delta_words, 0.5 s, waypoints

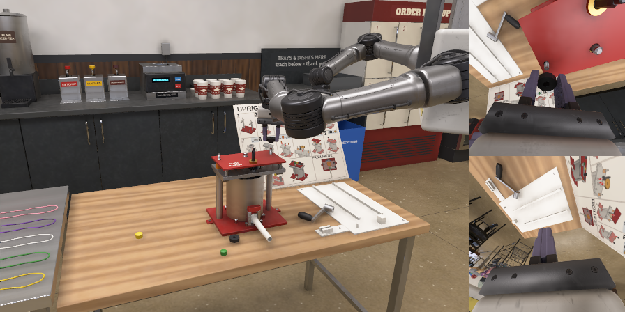R 355 331 1429, 1 96 -28, -8 28 96, 0. L 131 341 1194, 0 100 0, -99 0 17, 30. Base. Camera 631, 0 33 95, 100 -1 0

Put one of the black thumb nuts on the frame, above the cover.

R right 0 L right 1 down 13 near 5 tipaway 0 close 10 B500500500
